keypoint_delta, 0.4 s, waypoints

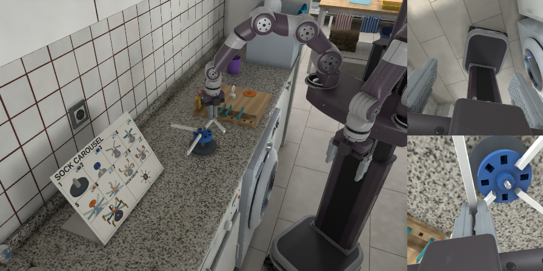R 43 814 1250, 0 100 0, -91 0 -41, 8. L 443 691 770, 0 100 0, -60 0 80, 94. Base. Camera 971, 0 59 80, 100 0 0

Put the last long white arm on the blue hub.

R497514461485500505516499493 L500500500500500500500500500 B500500500
